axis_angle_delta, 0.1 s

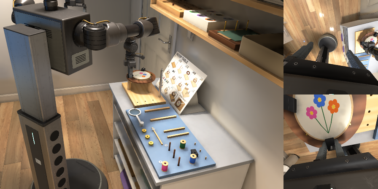R 537 -140 141, 0 0 -100, -62 -78 0, 25. L 420 222 499, 0 0 -100, 42 -91 0, 110. Base. Camera -809 -1058 930, 74 45 -50, 54 -84 5

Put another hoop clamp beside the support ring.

right position: 0.0 0.0 -0.1; rotation: 0.94 -0.32 0.10 0.1; gripper: 3.6
left position: 0.0 0.0 0.0
base: 0.0 0.0 0.0
